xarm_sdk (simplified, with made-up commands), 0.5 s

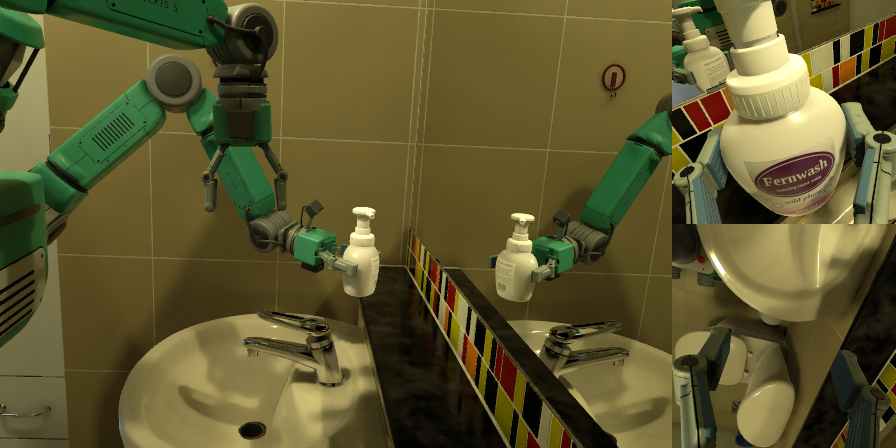R 447 -2 247, 5 0 -100, 100 2 5, 80. L 645 233 100, 83 -54 -13, -54 -84 0, 85. Base. Camera 513 -740 384, 7 97 -21, 100 -7 5
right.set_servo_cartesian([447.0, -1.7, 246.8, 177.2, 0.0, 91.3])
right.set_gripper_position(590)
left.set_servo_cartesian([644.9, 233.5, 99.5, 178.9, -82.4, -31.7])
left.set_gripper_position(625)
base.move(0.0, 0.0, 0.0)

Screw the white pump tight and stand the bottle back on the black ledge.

right.set_servo_cartesian([447.1, -2.1, 246.8, 177.2, -0.1, 91.3])
left.set_servo_cartesian([709.2, 259.3, 71.7, 182.5, -82.5, -30.4])
left.set_gripper_position(413)
base.move(0.0, -0.1, 0.0)
